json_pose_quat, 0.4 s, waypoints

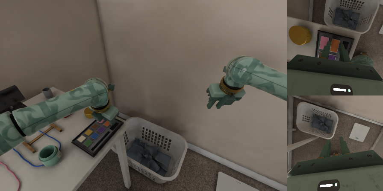R 549 -416 93, 26 -7 -96, -25 -97 0, 29. L 637 29 30, 27 -6 -96, -69 -71 -15, 29. Base. Camera 211 -21 489, 76 -19 -62, -25 -97 0
{"right": {"position": [0.549, -0.416, 0.093], "rotation": [0.018, 0.983, -0.125, 0.136], "gripper": 0.029}, "left": {"position": [0.637, 0.029, 0.030], "rotation": [0.023, -0.915, 0.379, -0.137], "gripper": 0.029}, "base": [0.000, 0.000, 0.000]}

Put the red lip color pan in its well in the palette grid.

{"right": {"position": [0.548, -0.417, 0.093]}, "left": {"position": [0.637, 0.029, 0.078], "rotation": [0.024, -0.915, 0.379, -0.137]}, "base": [0.000, 0.000, -0.001]}
